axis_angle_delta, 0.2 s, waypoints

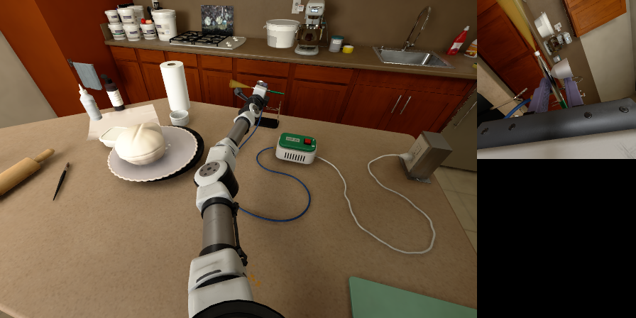R 1153 -113 1091, 95 -32 3, -10 -20 97, 25. Base. Head 0 42. Camera 254 0 1476, 74 0 -67, 0 -100 0

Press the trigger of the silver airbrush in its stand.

position: -0.9 0.8 -0.8; rotation: -0.07 0.98 -0.18 0.7; gripper: 2.1
base: 0.0 0.0 0.0
